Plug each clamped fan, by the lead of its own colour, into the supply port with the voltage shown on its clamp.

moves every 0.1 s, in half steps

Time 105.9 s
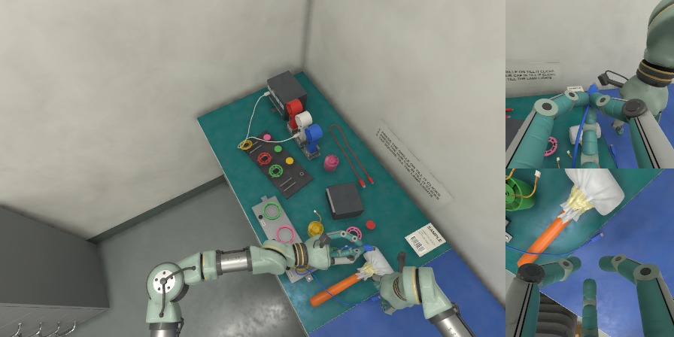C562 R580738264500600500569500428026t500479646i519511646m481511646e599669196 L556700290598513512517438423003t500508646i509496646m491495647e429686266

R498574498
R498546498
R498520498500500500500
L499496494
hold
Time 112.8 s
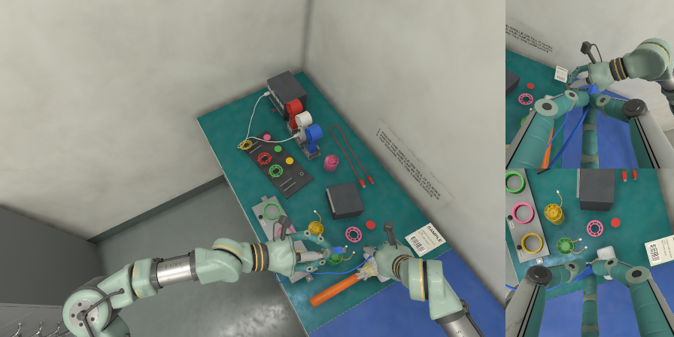C562 R570705291495590544595518474010t500486647i510506645m489507646e595660197 L528668282595529513532411467003t500508646i509496646m491494647e406650252

R474416542525478499500 L476466489485496503500
R482438529518484499500 L481474492489498502500
R488460518513490498500 L489482494
L495488495498500502500
hold
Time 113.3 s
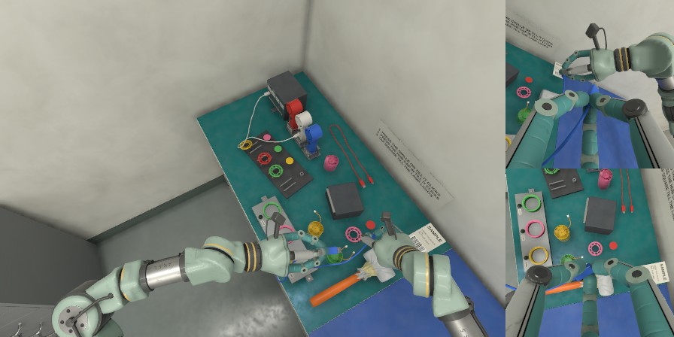C562 R567695296492585552597519485010t500486647i510506645m489507646e591657198 L525664281594531512533410473003t500508646i509496646m491494647e403647250

Rt499507497i500500501
L501498496
hold
hold
hold
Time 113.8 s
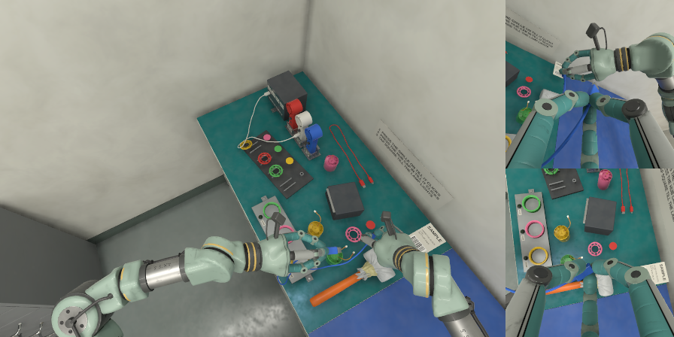C562 R567695296492585552597519485010t500486647i510506646m489507646e591657198 L525664281594532512534410473003t500508646i509496646m491494647e403647250

R501498496t499508496i499499499m507491495 L500498500
R501498494t499508496
Rt499508496
Rt499507497 L500498498
Rt499507497
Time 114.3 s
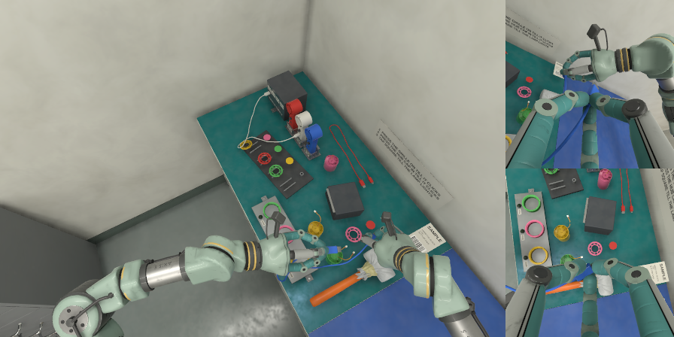C562 R567695296492585552597519485010t500486647i510506645m489507646e592657198 L525664282594532512534410473003t500508646i509496646m491494647e403647250

Rt499507497
Rt499508496m508491494
Rt499509496i498499499m508490494
Rt499508496 B501502499
Rt499508496 B505507497
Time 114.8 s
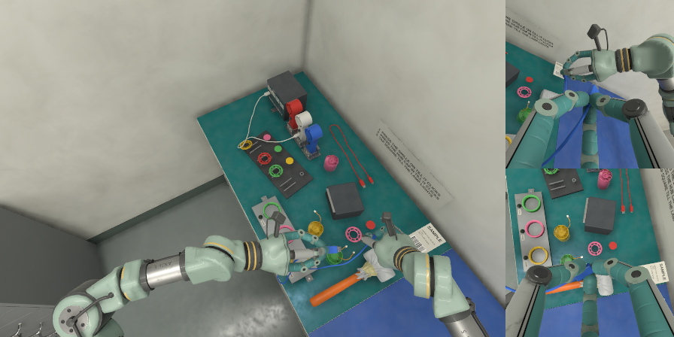C562 R567695296492585553597519484010t500486647i510506645m489507646e592657198 L525664282594532512534410473003t500508646i509496646m491494647e403647250

Rt499508496 B509514495
Rt499509496 B513521492
Rt499509496 B517527489
B521533487
B525539485
